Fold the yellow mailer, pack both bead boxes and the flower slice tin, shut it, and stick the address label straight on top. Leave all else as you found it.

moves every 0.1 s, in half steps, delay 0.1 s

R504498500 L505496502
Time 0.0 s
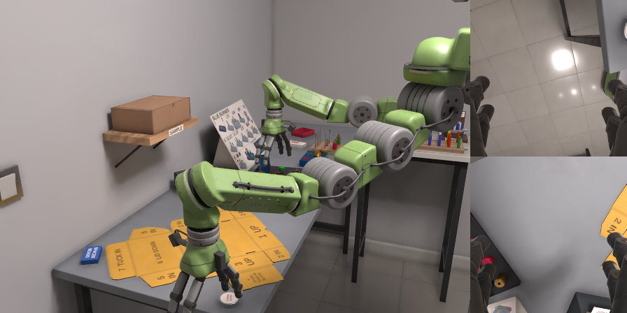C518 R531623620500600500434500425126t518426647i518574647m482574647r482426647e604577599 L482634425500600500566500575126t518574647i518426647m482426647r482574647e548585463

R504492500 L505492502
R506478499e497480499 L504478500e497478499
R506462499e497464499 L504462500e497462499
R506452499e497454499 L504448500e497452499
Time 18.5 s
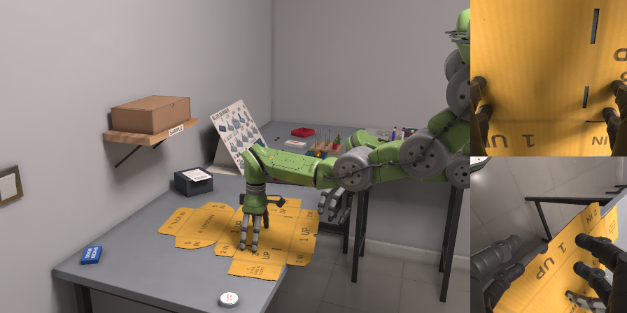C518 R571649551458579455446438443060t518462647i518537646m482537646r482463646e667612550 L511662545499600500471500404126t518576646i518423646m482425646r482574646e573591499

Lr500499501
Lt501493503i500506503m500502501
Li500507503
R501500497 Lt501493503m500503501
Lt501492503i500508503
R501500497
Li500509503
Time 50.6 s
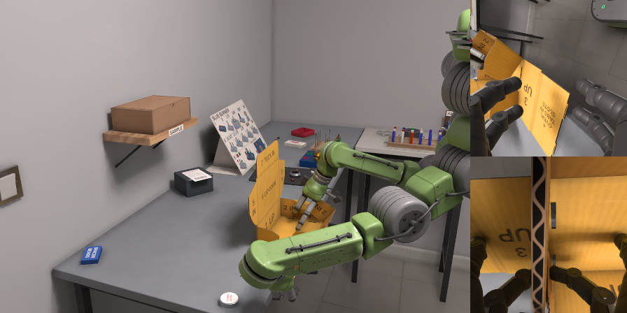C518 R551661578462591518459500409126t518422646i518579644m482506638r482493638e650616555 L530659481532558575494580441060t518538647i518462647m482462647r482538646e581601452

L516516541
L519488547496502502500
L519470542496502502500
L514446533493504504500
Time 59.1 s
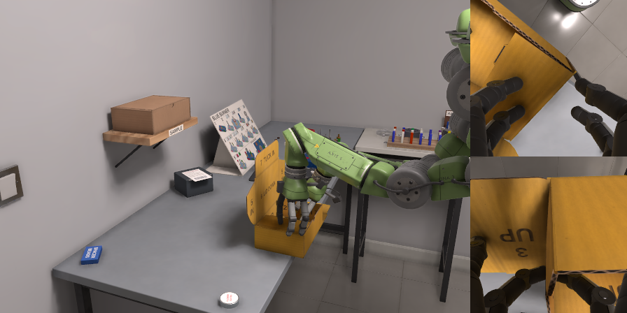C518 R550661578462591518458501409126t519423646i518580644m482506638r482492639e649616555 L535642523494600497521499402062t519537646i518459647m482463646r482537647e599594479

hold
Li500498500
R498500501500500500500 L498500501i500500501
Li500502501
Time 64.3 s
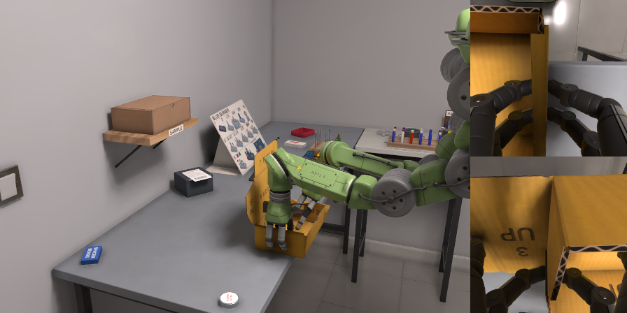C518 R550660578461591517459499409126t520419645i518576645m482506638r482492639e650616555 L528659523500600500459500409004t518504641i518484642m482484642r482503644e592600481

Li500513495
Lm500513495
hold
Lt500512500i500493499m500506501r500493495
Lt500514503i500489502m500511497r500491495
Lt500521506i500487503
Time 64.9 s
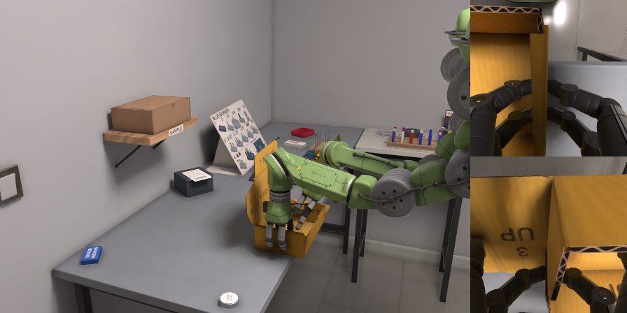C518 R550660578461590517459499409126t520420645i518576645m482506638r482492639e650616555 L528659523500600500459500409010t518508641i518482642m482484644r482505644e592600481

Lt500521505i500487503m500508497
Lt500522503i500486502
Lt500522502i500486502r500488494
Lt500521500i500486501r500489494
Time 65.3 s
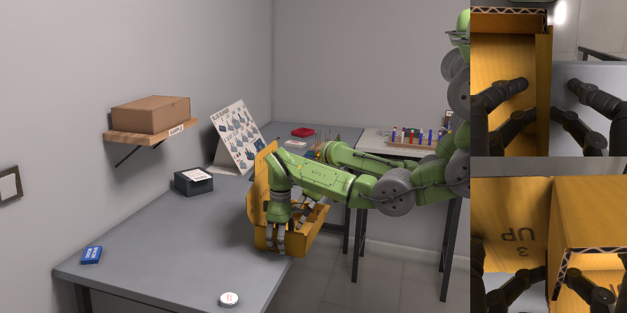C518 R551660578461590517459499409126t520420645i518576645m482506638r482492639e650616555 L528659524500600500459500409054t518535647i518465646m482486643r482506645e592600482

Lt500516500i500486500
Lt500512499i500486499m500508498
hold
hold
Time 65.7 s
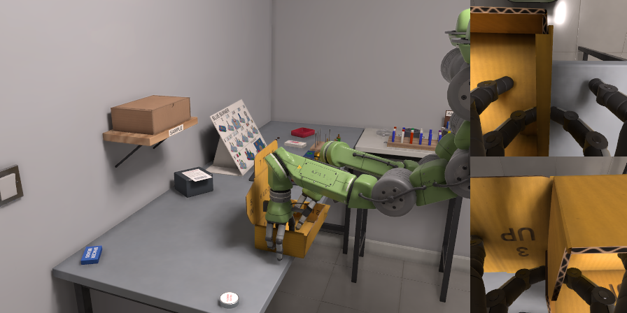C518 R551660578461590517459499409126t520420645i518576645m482506638r482492639e650616555 L528659524500600500459500409091t518555647i518449647m482486644r482507645e592600482

hold
R509520496t498510501i500491502m500514508r500486508 L501498502504500509500
R509510496t498516501i500486502 L503500501507500519500
R509508496499500498500t499518501i500483502 L504500500508500521500
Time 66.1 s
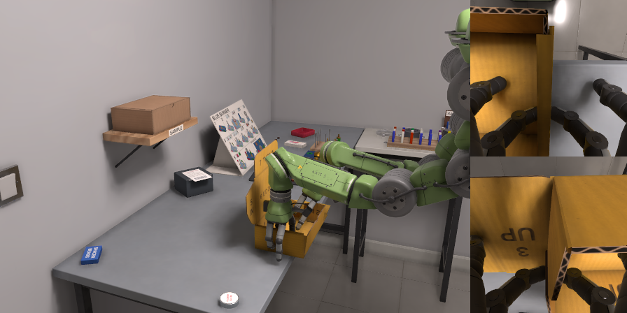C518 R551661578462591517459499409126t519421645i518576644m482510642r482488642e650616555 L528659524496600502459500409096t518557647i518445646m482486644r482507645e595602479

R506502499t500519502i500482502 L504500500510500520500
R504472500t500516502i500482502 L504502500511500522500
R502434499t500512502i500482502 L504502500509500522500
R499414498i500485501 L506504499508502521500
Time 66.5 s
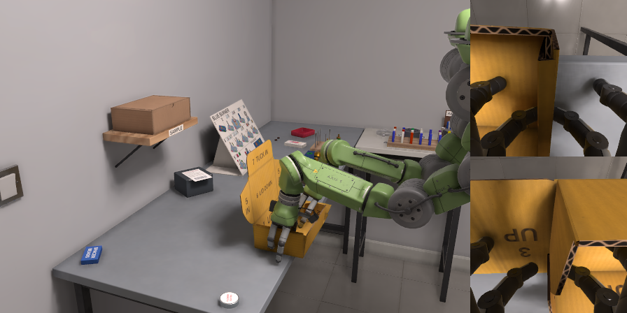C518 R552656578462591516459499409107t518435645i518558646m482520646r482479646e650615555 L528660524481598508459500409096t518557647i518445646m482487644r482508645e604606474

R503416501497500499500i500486500 L506504499509502518500i500490497
R515440513487498495500i500487500 L504512498506500513500i500489497m500509497r500490495
R527466527477496494500t500513500i500494500m500511499r500490499 L502516499i500489497m500510497r500491496
R535486534469494491500t500523499i500484499m500498497r500503496 L502514499i500488497r500492496
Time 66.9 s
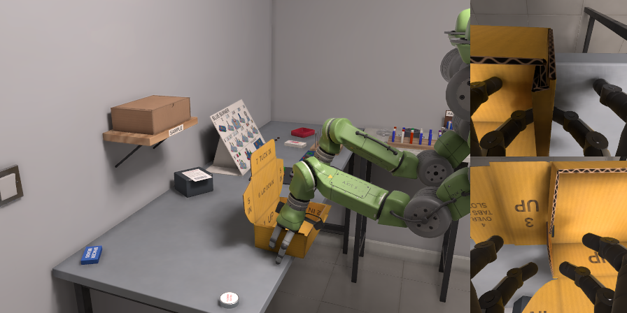C518 R554641579463593510460494408084t518443647i518542646m482520646r482479646e646611557 L528661524470595514459500409102t518557647i518439644m482486644r482506644e609608471

R539494539466494490500t500510500i500497500m500516500r500485500 Li500486496r500493496
R539496539466494490500t500505500 Lt500503501i500492498
R538496537466494490500t500502500i500500501m500510502r500490502 Lt500503501i500503501
R537496535466494490500i500502501m500506501r500494501
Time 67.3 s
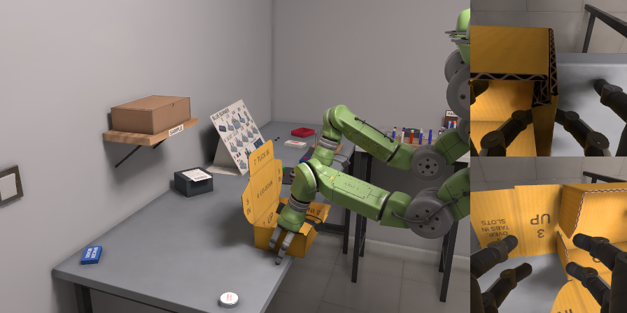C518 R563640587470594485463474411063t518458647i518537646m482534646r482466646e644607562 L528661524470594513459500409116t518558647i518426641m482487644r482508644e609608471

R537496535466494490500i500501500 Lt501500500i500509502
R537500535464494491500 Lt501501499i500508502
R538506537465496493500 Lt501503499i500513503m500509497r500491496
R537516535465500497500 Lt501504499i500514503
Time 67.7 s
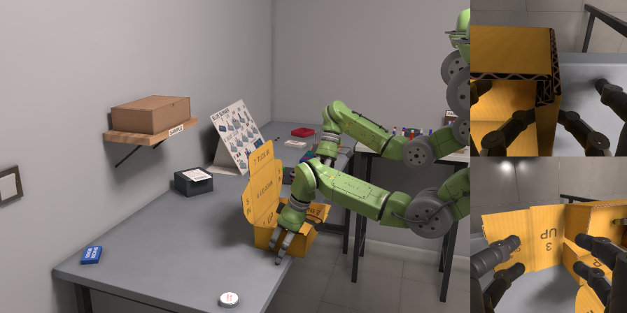C518 R571639594477588459465453419060t518461646i518538646m482537647r482463647e641601571 L528661525470594514459500409112t519560647i518431642m482487644r482508644e609608471

R538524532466502499500e497474539 Lt500505500i500514503e500504500
R536532531465504502500 Li500514502m500509497r500491495
R536538531465504502500 Lt499494501i500502501
R535544530465504502500 Lt499491501
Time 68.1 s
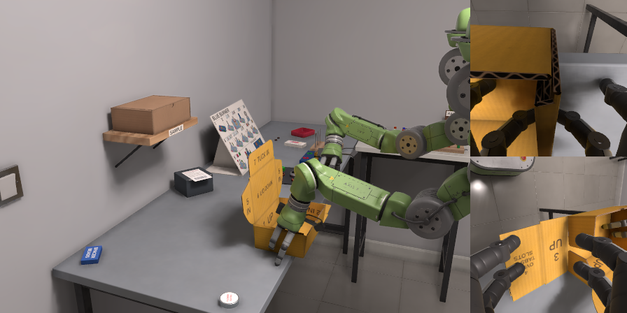C518 R579645601476574438464433435061t518461646i518538646m482537647r482462647e640597580 L528661525470594515459501409113t519565647i518436643m482488644r482508644e609609471

R531548527468504503500 Lt499489501i500501502
R520568513477504503500e491502545 Lt500491501m500510497r500492496
R505582497488504504500e491514527 Lt500494501i500502502
R492558475496502502500e497524495 Lt501500501i500502502e500508500
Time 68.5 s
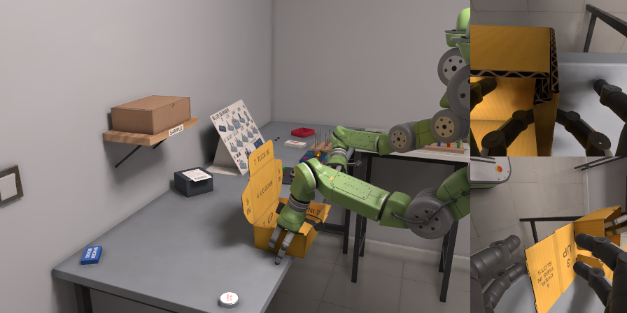C518 R584657605472558423464420452061t518461646i518538646m482537647r482462647e638598590 L528661525470594514458501409105t518556647i518435644m482487644r482508643e609609471

R483516457 Lt502504501
R481486452504500500500
R483470457506500499500 Lt500501499i500500499
R486446467508498498500 Lt500503498i500499498
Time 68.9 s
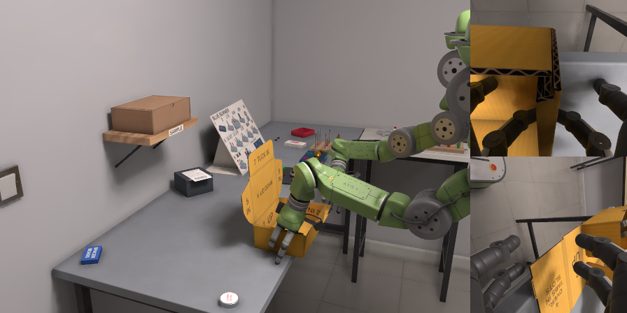C518 R581660597472559424464420452061t518461646i518538646m482537647r482462647e640600583 L528660525471595514458501409106t519558648i518436644m482488645r482509644e608609471

R488426470513496498500 Lt500505497i500498497
R488420466518496496500 Lt500507498i500499498
R485424456521496494500
R480430445521494494500 Lt500498501i500499501
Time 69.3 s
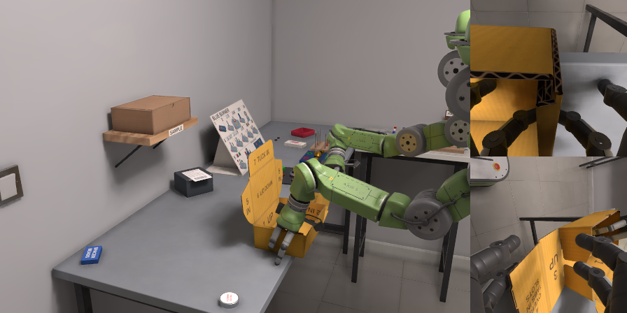C518 R578645591475568431463428442061t518461646i518538646m482537647r482460647e643594573 L528661525470594514459501409112t519564645i518436642m482488644r482509643e609610471

R476438438522494496500r500503499 Lt500494501i500503503
R473448431522496496500
R470458426521496494500r500504499 Lt500496501i500500501
R469468424520496495500 Li500500502
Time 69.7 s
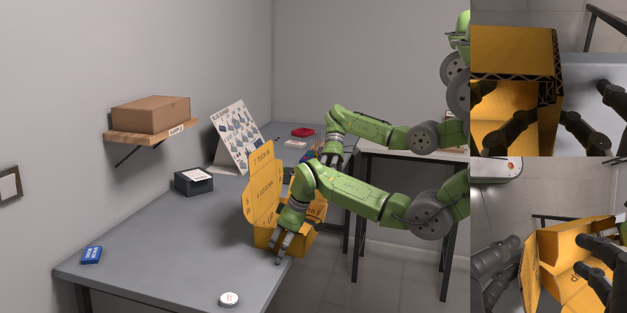C518 R573633578480581444462441429061t518461646i518538646m482537647r482461646e645590564 L528661525470594515458501409108t518560646i518436643m482488644r482509643e609609471

R468476422520496495500r500503500 Lt500500502
R467488420517496494500 Lt500499502
R468500422517498494500 Lt500500502
R471514432515500495500 Lt500503501i500501501r500492495
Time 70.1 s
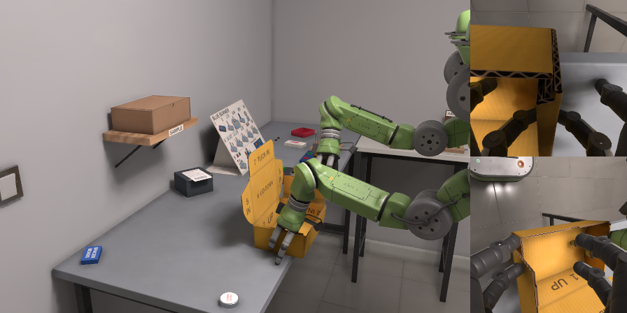C518 R566629562486589456461455420061t518461646i518538646m482537647r482462646e644590559 L528661524470594514458501409107t518559648i518436644m482488645r482509643e609609471

R474520444513500494500r500503501 Lt500505500
R485516465r500506500
R497506490r500508500 Lt500497498i500499499
R514492529491500504500 Lt501498496i500499498
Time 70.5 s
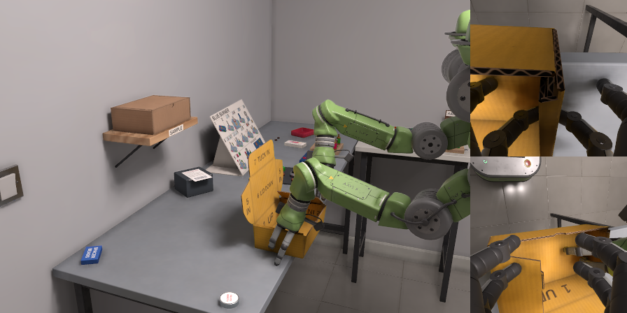C518 R562633552489593464460463416061t518461646i518538646m482537647r482460647e642591557 L528661525471595514458501409110t518562648i518436644m482488645r482509643e608609471

R528482560484500508500r500506500e514504515 L503512496t501500496i500499498m500510497e504502498
R535478574481500507500e512498521 Lt501498497r500493496e504498498
R535480579481502507500e507490523 Lt500498500i500499500
R530490583481502507500r500500501 Lt500497502i500500502r500492496
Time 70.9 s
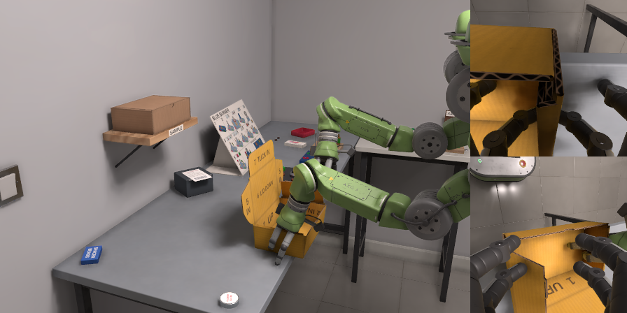C518 R567629565485587454461452421061t518461646i518538646m482537647r482465647e645590561 L528661525470594514458501409108t519560644i518436642m482488644r482509642e609609471

R526502588483500506500
R521514592486500507500r500498500 Lt500499502
R518522596486500507500r500497499 Lt499501502
R518528596486502507500 Lt499499503
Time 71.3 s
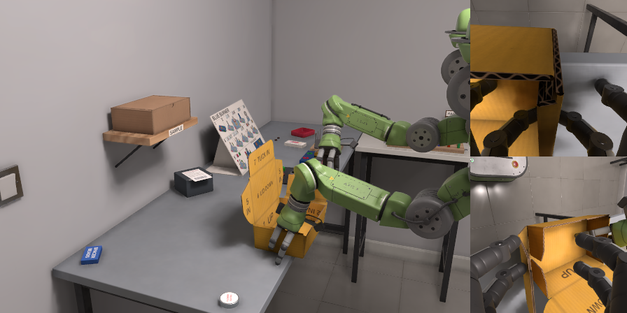C518 R572630584480580443464440429061t518461646i518538646m482537647r482464647e642588570 L528661525470594515458501409106t519558646i518436643m482488645r482509642e609608471

R516530595488502508500 Lt498499503
R501534584488500508500r500499500 Lt499501502
R488540571491500509500 Lt500503500i500499501r500492495
R478548555495502507500 Lt501505498
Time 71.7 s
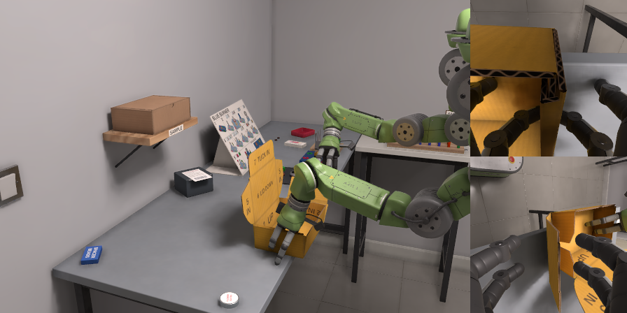C518 R574636603475571435468430436061t518461646i518538646m482537647r482462646e636589585 L528661525470595513459500409107t517559649i518436643m482489645r482510643e609608471

R474552537497502508500 Lt501498498i500499500
R470556517497502508500 Lt502497497
R470554503499502507500 Lt502496497
R480534496 Li500498500m500510497
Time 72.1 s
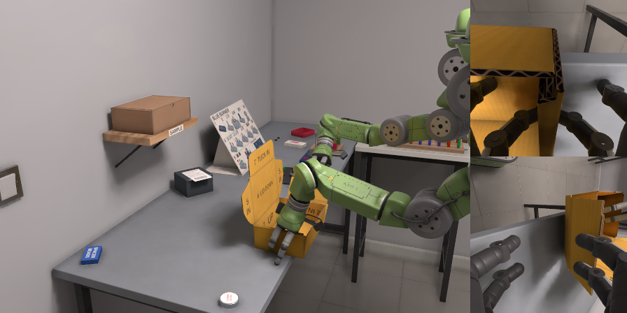C518 R568648610471567431472425440061t518461646i518538646m482537647r482462646e631593592 L528661525471595515458501409107t519560646i518436643m482489645r482510642e609608471

Lt501500500
R498502496 Lt499500502
R499500498500500500500 Li500497501
Lt498500503i500499501
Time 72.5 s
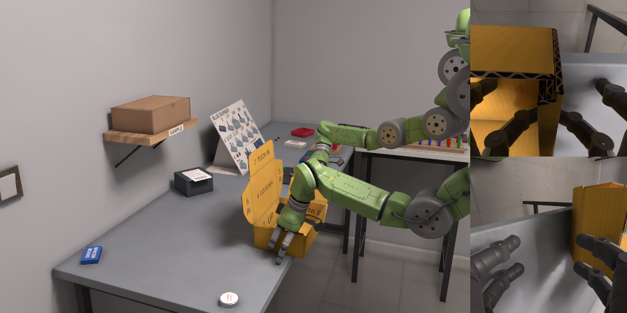C518 R567651610469567432472425439061t518461646i518538646m482537647r482462646e631594592 L528661525470594515458501409106t519559646i518436643m482489645r482510642e609608471

Lt498499503
Lt498500502
Lt498503501i500498500
R501498497 Lt500505499i500497499
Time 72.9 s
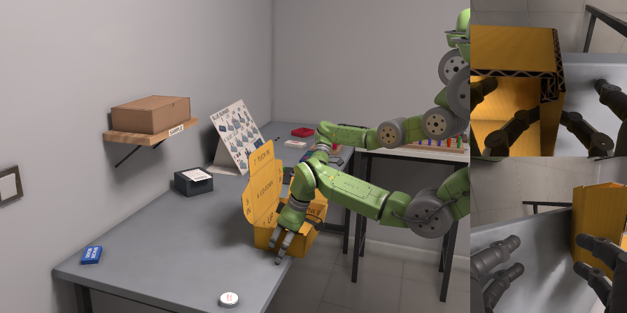C518 R567651610469566432473425440061t518461646i518538646m482537647r482462646e631594592 L528661525470595514459501409107t517560649i518436644m482489645r482510642e609608471

Lt502506498
R502498499
Lt502493499i500499501
R501498497 Lt502490499
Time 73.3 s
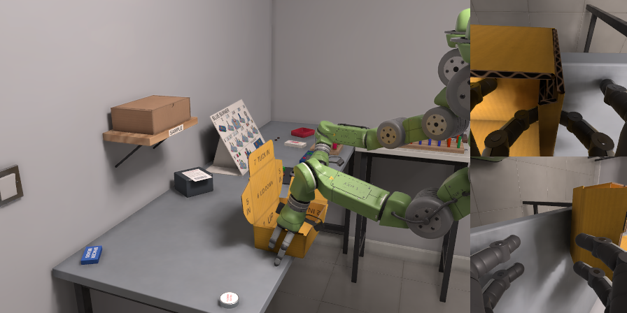C518 R567651610469566432473425439061t518461646i518538646m482537647r482462646e631594592 L528661525470594515458501409112t519564647i518436643m482489645r482510642e609609471

Lt501489499
R495496485502500499500 Lt501492499
R488488461504502498500 Lt499498500i500498500
R482480446505502497500 Lt498503501
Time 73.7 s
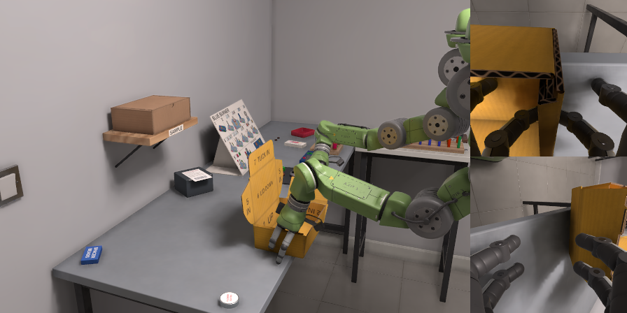C518 R566650607469568433472426439061t518461646i518538646m482537647r482462646e632595589 L528661525471594515458501409101t520554646i518436644m482489645r482510642e609608471

R481476440509502496500
R477472440511502495500
R474466439513500494500
R473468442515500495500
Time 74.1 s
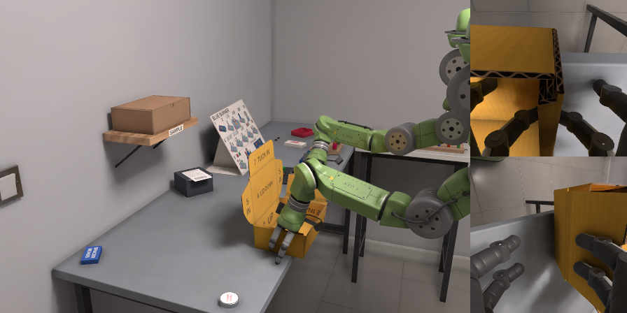C518 R561644594472574439468433433060t518461646i518538646m482537647r482462646e634596579 L528661525470594515458501409105t518557647i518436644m482489645r482510642e609608471

R473474442519500493500
R473480442522500489500
R474486444523498488500m500501500
R476494447525498488500
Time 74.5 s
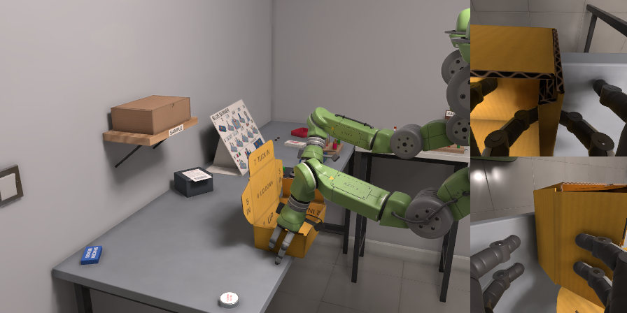C518 R555640583477585452464447423060t518461646i518538646m482537647r482462646e633595571 L528661525470594515458501409105t518557647i518436644m482489645r482510642e609608471

R477502449529500486500
R480512454530500485500m500502500
R483520461530500488500m500503500
R487526469526500489500m500504500
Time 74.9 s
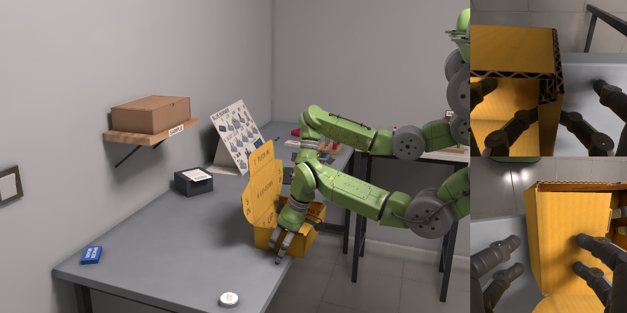C518 R551642574487595472460469414060t518461646i518537646m482536646r482462646e630595564 L528661525470594515458501409105t518557647i518436644m482489645r482510642e609608471

R491530478522500489500
R495532485522500489500m500503500
R497534490527500487500m500500501
R499526494524500490500i500502501m500499500
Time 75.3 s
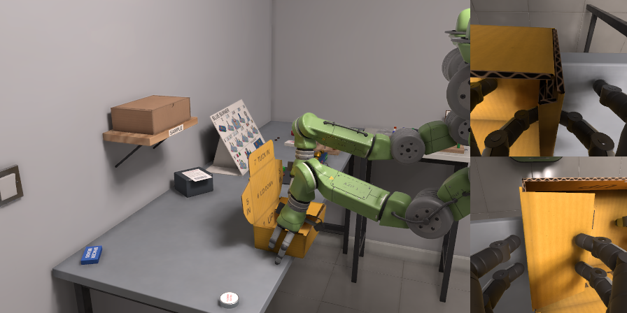C518 R550649571496599489458488410060t518461646i518537646m482539646r482462646e627596561 L528661525470594515458501409105t518557647i518436644m482489645r482510642e609608471

R501512497513500496500
Rm500499500 Lt502503501i500499500
Lt503505501
hold
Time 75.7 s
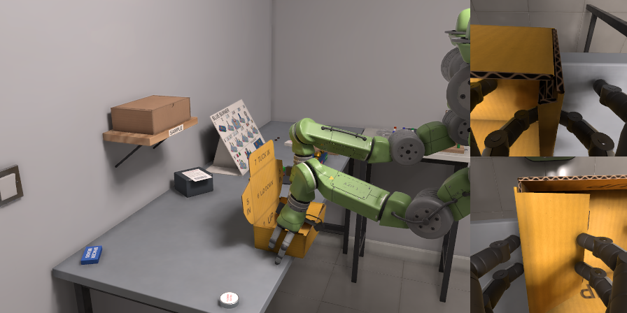C518 R550650571498600495457494410062t518461646i518539647m482539647r482462646e626597559 L528661525470594514458501409107t518559648i518436643m482489645r482510642e609608471

R500504500502500499500t500505500i500495500m500495500r500505500 L502510495496500497500t503508499
R501508502504500498500 L500508496496500493500t502507498
R502512504505500497500t500505500i500500499m500499500r500505500 L500506496496500491500t500505498
R504512504507500496500t500504500i500501500m500501500r500505500 L501504497493500490500t497492500
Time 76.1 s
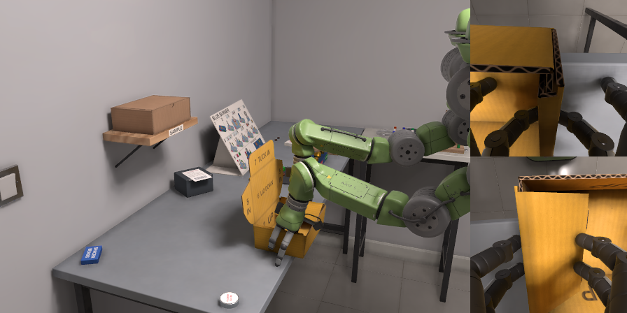C518 R550652571499600497457497410056t518466646i518537647m482537647r482466646e626597559 L528661525474596513458501409116t521567646i518435643m482489645r482509641e607608472

R504512504505500497500t500504500r500505500 L501502497493500490500i500501500
R504512504t500504500r500505500 L501500497495498489500
R504510504t500504500r500505500 L498500496494498487500
R504510504t500504500r500505500 L498500496494500487500r500492495
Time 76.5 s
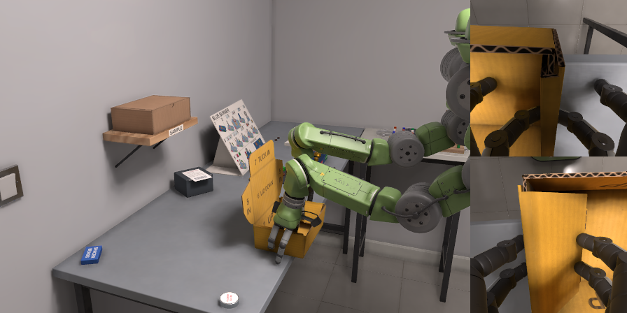C518 R550654573500600499457499410052t518471646i518539647m482539647r482472647e626598559 L528660525481598509458500409106t518558647i518436643m482489645r482510642e603606475

R505510506t500504500r500505500 L501498497495500489500t501500500
R505510506t500504500r500505500 L501498497495500489500
R504508504t500504500r500505500 L499496498495500489500
R504508504t500504500r500505500 L499496498495500489500
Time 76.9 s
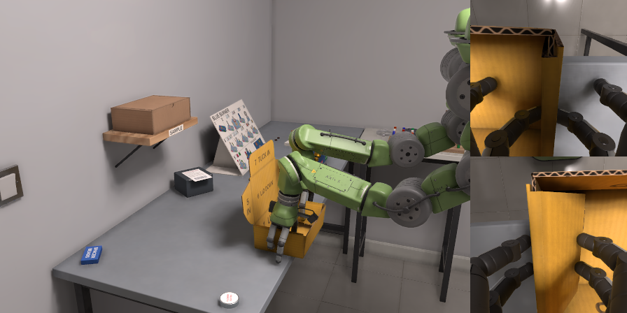C518 R551656574500600499457499410048t518476646i518539647m482539647r482477647e627599560 L528660524489599506458500409106t519557647i518436643m482489645r482510641e599604477

R504508504t500504500r500505500 L499496498495500489500
R504508504t500504500r500505500 L500494500495500489500
R504506504t500504500r500505500 L500494500495502489500
R505506506t500504500r500505500 L500494500496502491500
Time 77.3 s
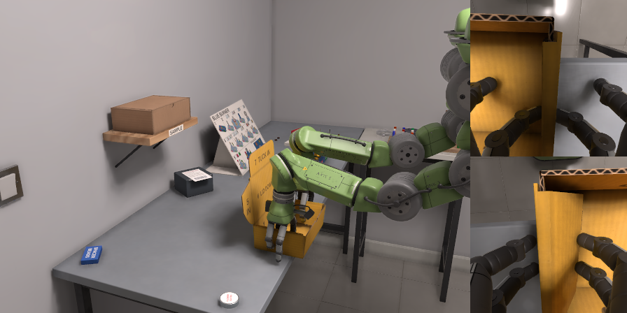C518 R551658575500600499458499409043t518481646i518539647m482539647r482483647e627599560 L528659524497600502457500410106t519557647i518436643m482489645r482510641e594601480

R505506506t500504500r500505500 L500494500496500493500
R505506506t500504500r500505500
R504506504t500504500r500505500
R503506501t500504500r500505500
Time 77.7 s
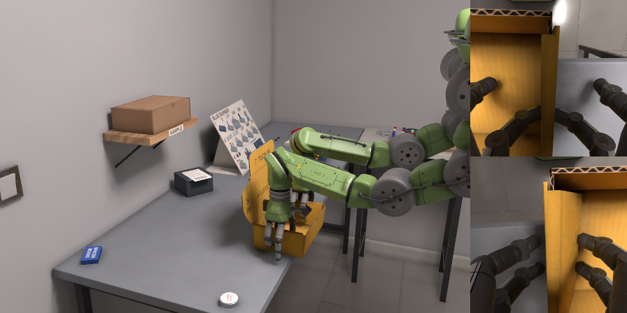C518 R552659576500600499457499410038t518486646i518539647m482539647r482489647e628600560 L527659524500600500457500410106t519557647i518436643m482489645r482510641e592600481

R493502504t500504500r500505500 L490498503
R478500509502498499500t500504500r500505500 L472500512500498500500
R465500515t500504501r500505500 L460500518
R461500517501498502500t500504501r500501500 L453498519498498501500
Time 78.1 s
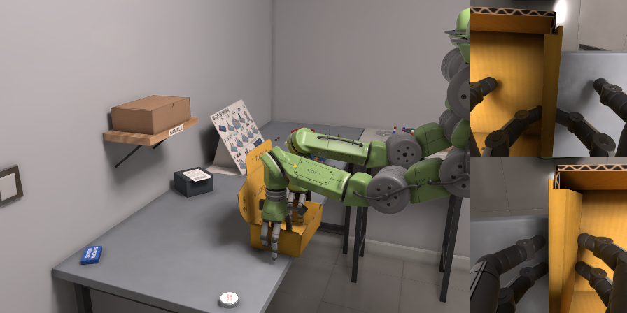C518 R548659578501600499458500409034t518491646i518540647m482539647r482493647e623598561 L522659527500600500458500409106t519557647i518436643m482489645r482510641e587598484

R463500516501498502500t500505500 L453498519498496501500
R465498515t500503498i500495499m500495499r500506497 L456498520
R465498515500498500500t500509495i500483497m500483497r500517492 L469496513501498502500
R465498515t500515491i500470493m500471493r500528484 L487496506
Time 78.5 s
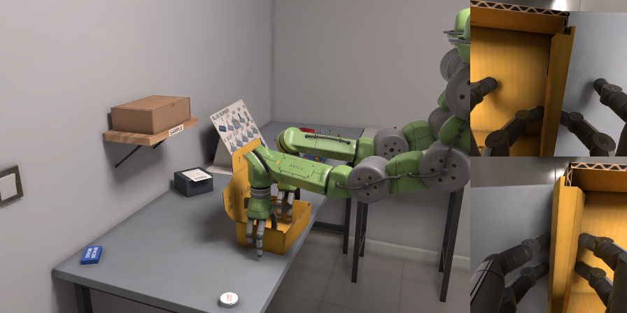C518 R539660582501600499459500409025t518496645i518537646m482535646r482496646e615595564 L513659531500600499460500408106t519557647i518436643m482490645r482511641e578593489

R474496511501498502500t500519488i500463489m500465489r500533478
R488496504501498502500i500469490m500469490r500531478
Ri500478493m500477492r500527480 Lm500507498
Rt500512493i500483495m500482494r500525482 L505498502m500506498r500489495
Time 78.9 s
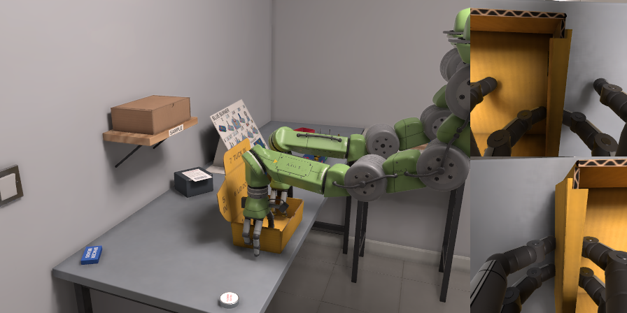C518 R536660584501600500460500408004t518503641i518522644m482522644r482503643e611593565 L512659530500600500460500408106t519557647i518436643m482492645r482513642e578593489

Ri500483494
R499498494t500506496i500491497m500490497r500513492 L503498501t500488500i500514503m500496501r500509505
R498498492t500500499i500499500m500499500r500500501 Lt500482500i500519503
R500496491t500499500i500501500m500501500r500499500 L502498499t500483500i500519503
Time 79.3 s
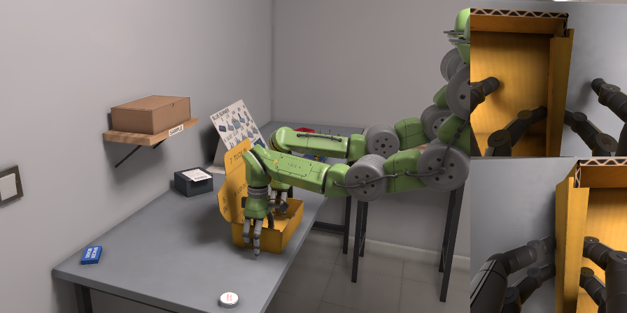C518 R535660583500600500460500408005t518503642i518524644m482523644r482502643e611593565 L512659531500600500460500408086t519547647i518446646m482490646r482520645e578593489

R501496493t500498500i500501500m500501500r500498500 L500498496500502500500t500488499i500515501m500498501
R501496493t500498500i500501500m500501500r500498499 Lt500488500i500513501m500499501
R502496495500502500500t500497500i500502500m500502500r500498500 L500498496t500488500i500512500
R502496495t500485502i500508501m500508501r500486501 L500498496t500488500i500512500m500499500
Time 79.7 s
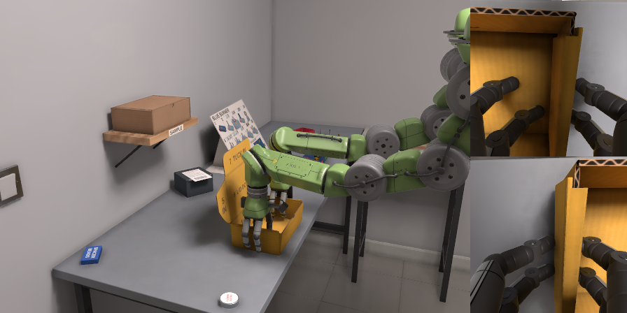C518 R535659582500600500460500408010t518499642i518526645m482525645r482499644e611593564 L512659530500600500459500409052t519531647i518463647m482488647r482522647e578593489

R501498493t500482503i500508501m500509501r500479502 L500496496500502500500t500495500i500512500
R502484495498500501500t500484503i500506501m500507501r500482502 L500482496502502499500t500495500i500512500
R503456496495500503500t500491502i500501501m500502501r500489502 L501456497505500497500t500496499i500504499m500495499r500495499
R502436499493500504500t500495502i500499501m500499501r500495501 L504436498507500496500t500497500i500505500m500490500r500499500
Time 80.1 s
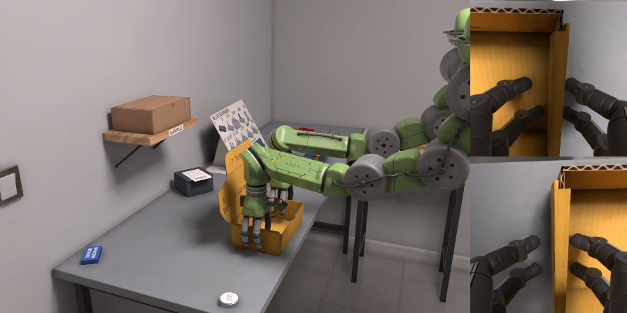C518 R535655581499600498459498409036t518481645i518533646m482533646r482480646e611592564 L511654529501600502459502409032t519523647i518476647m482487646r482522646e578592488

R504430500493500504500i500497501m500497501 L504430498507500496500r500501500
R504438498487500506500i500496500m500496500 L503438501513500494500e488486495
R500454496478500509500i500495500m500495500e500492509 L504454504522500489500e487490487
R496470493466500512500i500495500m500495500e506494526 L504470507533500486500e489494492
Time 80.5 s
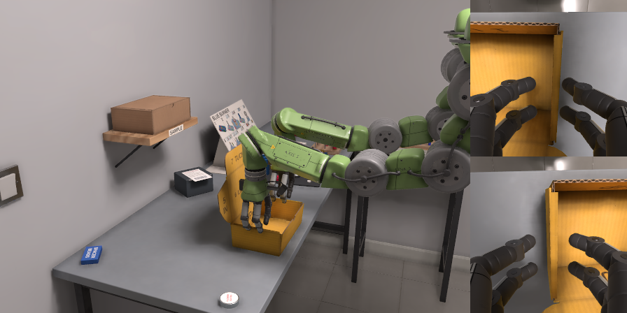C518 R535642580494599488460487409035t518478647i518529646m482530646r482478646e613589567 L512641530505599512459513410028t519522647i518478647m482478647r482522646e576589486

R496482491457500517500i500495500m500495500 L504482509540500482500
R497488490453500519500i500495500m500495500 L506488508546500480500
R499488489453500521500i500496500m500495500 L507490510547500479500
R500490491464500518500 L506490508539500483500
